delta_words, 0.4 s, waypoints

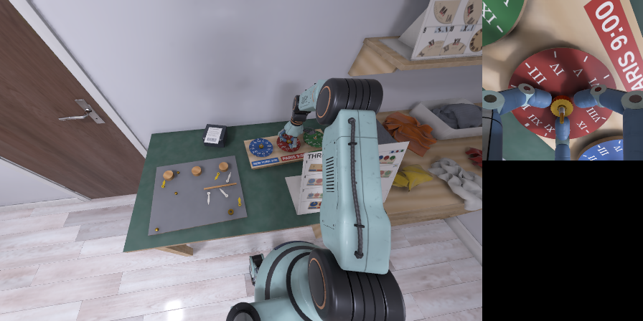R 267 687 590, 0 100 0, -80 0 -60, 30, tips 0 -23 132, 20 12 133, -20 11 133. Base. Head -7 56. Camera 733, 0 83 56, 100 0 0

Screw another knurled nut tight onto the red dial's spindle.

R right 0 cw 1 close 11t500505501i495497500m505498500 B500500500
